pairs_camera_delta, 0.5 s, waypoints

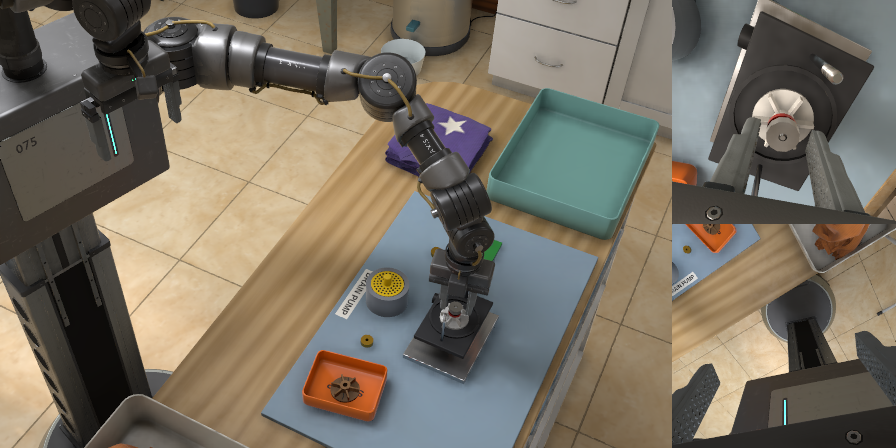R -279 -131 1254, 0 70 72, -73 50 -47, 110. L 231 154 1686, 0 69 72, 95 22 -22, 38. Base. Camera 2281, -1 -70 -72

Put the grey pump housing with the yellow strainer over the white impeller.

R: position x=+0 y=+0 z=+0 | L: position x=-25 y=-62 z=-37 rotation rx=-0.1 ry=+2.7 rz=+2.6 grip=+40 | base forward=+0 left=+0 turn_left=+0.0
